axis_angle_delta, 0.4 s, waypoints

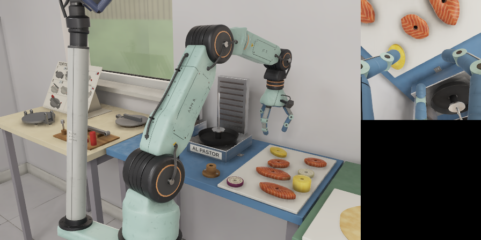R 502 -170 148, 1 1 -100, -30 95 1, 71, tips 0 -43 147, 38 22 147, -37 21 147. Base. Camera -677 -420 580, 84 45 -32, 46 -89 -2

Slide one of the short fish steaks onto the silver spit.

position: -1.2 -5.6 -8.5; rotation: -0.71 0.05 -0.71 0.7; thumb: 0.0 0.0 0.0; index: 0.0 0.0 0.0; middle: 0.0 0.0 0.0
base: 0.0 0.0 0.0
